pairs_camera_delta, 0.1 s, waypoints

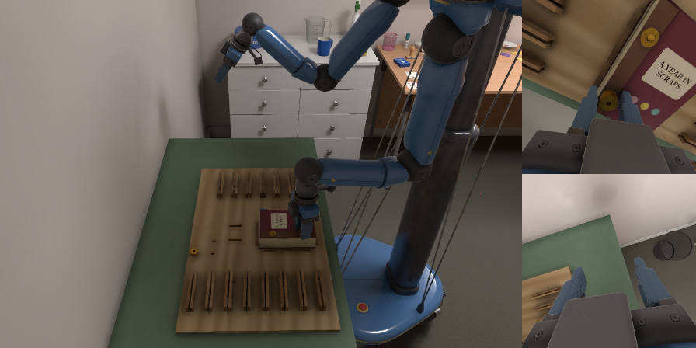R -149 -372 1535, -54 62 57, 12 -61 78, 70. L 124 167 1229, 0 79 62, -34 -58 74, 33. Base. Camera 973, 0 -79 -62

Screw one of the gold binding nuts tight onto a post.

R: position x=+0 y=+0 z=+0 rotation rx=+0.1 ry=-0.4 rz=-0.2 | L: position x=+0 y=-1 z=+0 rotation rx=+0.0 ry=-43.1 rz=-34.0 | base forward=+0 left=+0 turn_left=+0.0
